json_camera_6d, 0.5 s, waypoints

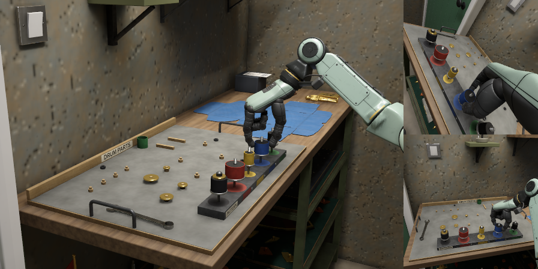R 160 18 1309, -2 95 31, -100 0 -6, 19, tips 20 30 149, 20 84 150, 9 53 82, -13 49 73. Base. Camera 514, 1 -95 -31
{"arm": {"position": [0.160, 0.018, 1.309], "rotation": [0.055, 0.312, -0.949, -0.998, 0.003, -0.057], "gripper": 0.019, "thumb": [0.020, 0.030, 0.149], "index": [0.020, 0.084, 0.150], "middle": [0.009, 0.053, 0.082], "ring": [-0.013, 0.049, 0.073]}, "base": [0.000, 0.000, 0.000]}

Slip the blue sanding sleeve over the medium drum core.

{"arm": {"position": [0.159, 0.017, 1.309], "rotation": [0.055, 0.312, -0.949, -0.998, 0.003, -0.057], "gripper": 0.023, "thumb": [0.019, 0.027, 0.149], "index": [0.020, 0.087, 0.150], "middle": [0.008, 0.053, 0.083], "ring": [-0.013, 0.049, 0.074]}, "base": [0.000, 0.000, 0.000]}
